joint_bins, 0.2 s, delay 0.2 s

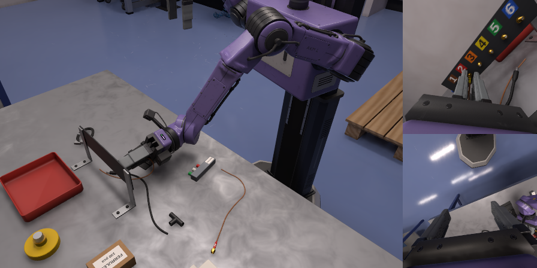R joints 154 42 61 107 97 118 -165, 393 -161 281, 0 0 -100, 0 100 0, 94. L joints 120 -10 12 88 -128 -77 -61, 721 167 78, 97 23 0, 11 -45 -88, 14. Torso joints 666. Base. Camera 826 745 623, -38 -68 -63, -87 49 -1

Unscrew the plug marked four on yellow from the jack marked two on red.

128 129 128 128 128 129 127 255 129 127 128 128 129 128 48 39 127 128 128 128
